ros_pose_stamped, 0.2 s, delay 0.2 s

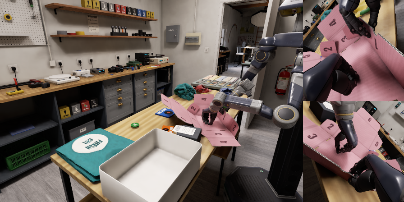R 367 -30 861, 12 1 -99, 99 9 13, 0, tips 16 39 123, 24 51 125, 4 52 125, -13 52 121, -28 50 109. L 468 53 814, 2 -1 -100, -16 99 -1, 0, tips 11 -37 120, 21 -42 123, 3 -46 123, -12 -51 122, -27 -53 110. Base. Camera 747 1115 1336, 10 -94 -33, -99 -10 -1
right_pose: {position: {x: 0.3675, y: -0.0305, z: 0.8609}, orientation: {x: 0.674, y: 0.736, z: 0.046, w: 0.043}}
right_gripper: {position: 0.0000}
right_thumb: {thumb_x: 0.0157, thumb_y: 0.0391, thumb_z: 0.1234}
right_index: {index_x: 0.0241, index_y: 0.0514, index_z: 0.1253}
right_middle: {middle_x: 0.0041, middle_y: 0.0522, middle_z: 0.1248}
right_ring: {ring_x: -0.0131, ring_y: 0.0516, ring_z: 0.1214}
right_little: {little_x: -0.0279, little_y: 0.0501, little_z: 0.1090}
left_pose: {position: {x: 0.4675, y: 0.0525, z: 0.8143}, orientation: {x: -0.079, y: 0.997, z: -0.003, w: 0.008}}
left_gripper: {position: 0.0000}
left_thumb: {thumb_x: 0.0110, thumb_y: -0.0370, thumb_z: 0.1201}
left_index: {index_x: 0.0212, index_y: -0.0420, index_z: 0.1226}
left_middle: {middle_x: 0.0034, middle_y: -0.0460, middle_z: 0.1225}
left_ring: {ring_x: -0.0123, ring_y: -0.0511, ring_z: 0.1217}
left_little: {little_x: -0.0271, little_y: -0.0532, little_z: 0.1096}
base: {forward: 0.0000, left: 0.0000, turn_left: 0.000}

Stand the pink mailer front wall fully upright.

right_pose: {position: {x: 0.3868, y: -0.0284, z: 0.8633}, orientation: {x: 0.677, y: 0.736, z: -0.003, w: -0.003}}
right_thumb: {thumb_x: 0.0184, thumb_y: 0.0659, thumb_z: 0.1102}
right_index: {index_x: 0.0191, index_y: 0.0343, index_z: 0.1163}
right_middle: {middle_x: 0.0049, middle_y: 0.0457, middle_z: 0.1208}
right_ring: {ring_x: -0.0116, ring_y: 0.0469, ring_z: 0.1196}
right_little: {little_x: -0.0278, little_y: 0.0500, little_z: 0.1089}
left_pose: {position: {x: 0.4642, y: 0.0535, z: 0.8018}, orientation: {x: -0.078, y: 0.997, z: 0.001, w: 0.001}}
left_gripper: {position: 0.0005}
left_thumb: {thumb_x: 0.0110, thumb_y: -0.0398, thumb_z: 0.1201}
left_index: {index_x: 0.0232, index_y: -0.0489, index_z: 0.1250}
left_middle: {middle_x: 0.0022, middle_y: -0.0515, middle_z: 0.1269}
left_ring: {ring_x: -0.0123, ring_y: -0.0510, ring_z: 0.1217}
left_little: {little_x: -0.0270, little_y: -0.0532, little_z: 0.1095}
base: {forward: 0.0001, left: 0.0001, turn_left: 0.001}
